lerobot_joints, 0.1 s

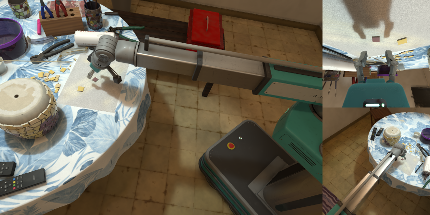R joints -45 194 176 -11 -64 25, 739 633 48, 43 18 -88, -38 92 0, 42. Torso joints 481. Camera 152 825 707, 38 -40 -83, -61 -79 11
{"j1.pos": -44.7, "j2.pos": 194.2, "j3.pos": 175.8, "j4.pos": -11.3, "j5.pos": -64.4, "j6.pos": 24.9, "grip.pos": 61, "t1.pos": 481.3}

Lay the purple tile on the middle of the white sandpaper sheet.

{"j1.pos": -44.6, "j2.pos": 195.2, "j3.pos": 176.7, "j4.pos": -11.0, "j5.pos": -64.9, "j6.pos": 24.8, "grip.pos": 61, "t1.pos": 509.4}
